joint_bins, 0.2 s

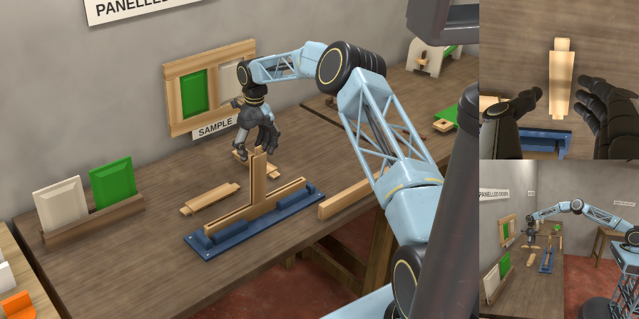R joints 22 70 27 51 -29 64 79, 947 -186 911, 1 -1 -100, 21 -98 1, 63, tips 0 -44 176, 30 42 178, 0 42 178, -30 42 178. Torso joints 583. Base. Camera -252 526 1814, 73 -40 -56, -49 -87 -1

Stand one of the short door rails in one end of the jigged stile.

127 132 125 127 127 125 128 105 128 128 128 128 128 128 128 128 128 128 128 128 128 128 128 128
